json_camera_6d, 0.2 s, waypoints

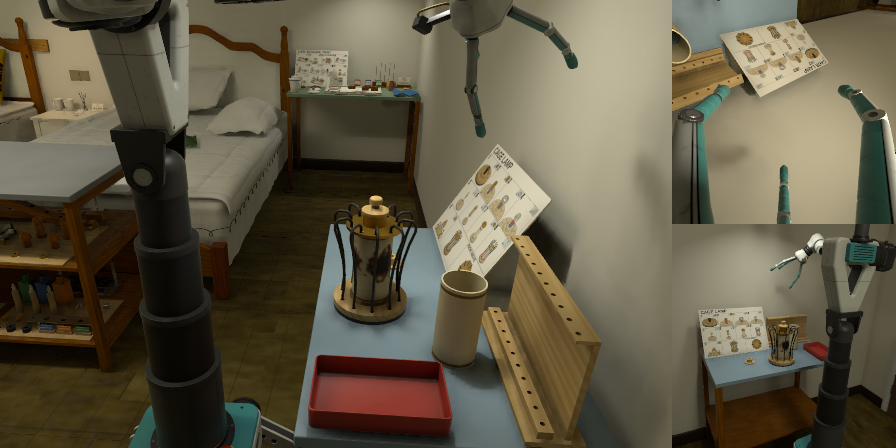R 281 -232 788, 51 42 75, 49 -86 14, 175, tips 0 -96 200, 83 48 200, -83 48 200. Base. Camera 601, 2 -91 -42
{"arm": {"position": [0.281, -0.232, 0.788], "rotation": [-0.706, -0.299, 0.642, 0.493, -0.858, 0.143], "gripper": 0.175, "thumb": [0.000, -0.096, 0.200], "index": [0.083, 0.048, 0.200], "middle": [-0.083, 0.048, 0.200]}, "base": [0.000, 0.000, 0.000]}

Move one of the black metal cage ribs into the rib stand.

{"arm": {"position": [0.205, -0.186, 0.778], "rotation": [-0.856, -0.148, 0.495, 0.466, -0.636, 0.615], "gripper": 0.175, "thumb": [0.000, -0.096, 0.200], "index": [0.083, 0.048, 0.200], "middle": [-0.083, 0.048, 0.200]}, "base": [-0.001, 0.000, 0.000]}
